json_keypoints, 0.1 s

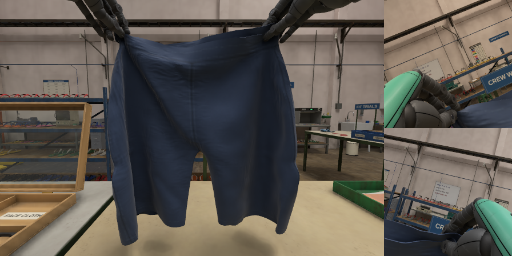R 635 -169 538, 64 52 -57, 66 0 75, 0, tips 13 45 123, 21 55 126, 4 55 126, -12 47 121, -27 49 110. L 630 160 540, 70 -34 -62, -66 1 -75, 0, tips 17 -46 122, 26 -56 126, 4 -52 125, -12 -48 122, -27 -50 109. Base. Head 0 -14. Camera 250 0 364, 100 0 -10, 0 -100 0
{"right": {"points": [558.8, -231.5, 605.7, 628.6, -168.8, 530.1, 641.9, -168.8, 545.0], "thumb": [13.0, 45.3, 122.7], "index": [20.6, 54.8, 126.1], "middle": [3.6, 55.4, 126.3], "ring": [-12.4, 47.0, 121.2], "little": [-27.3, 49.4, 109.5]}, "left": {"points": [545.6, 201.6, 615.3, 623.0, 160.4, 532.9, 636.3, 160.1, 547.8], "thumb": [17.2, -46.4, 122.2], "index": [26.3, -55.6, 126.1], "middle": [3.6, -52.0, 124.7], "ring": [-12.2, -48.2, 121.9], "little": [-27.5, -49.5, 109.1]}, "base": [0.0, 0.0, 0.000], "head": [0.000, -0.248]}

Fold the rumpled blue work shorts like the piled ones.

{"right": {"points": [558.0, -231.6, 605.9, 627.8, -169.0, 530.3, 641.1, -168.9, 545.3], "thumb": [18.7, 72.4, 108.6], "index": [19.5, 35.5, 117.8], "middle": [4.4, 44.3, 120.8], "ring": [-12.4, 46.9, 121.2]}, "left": {"points": [545.0, 201.7, 615.8, 622.6, 160.5, 533.3, 635.8, 160.3, 548.3], "thumb": [19.2, -70.8, 108.9], "index": [19.6, -36.3, 117.5], "middle": [4.4, -45.0, 121.0], "ring": [-12.2, -48.1, 121.9], "little": [-27.4, -49.5, 109.1]}, "base": [0.0, -0.1, 0.000], "head": [0.000, -0.246]}
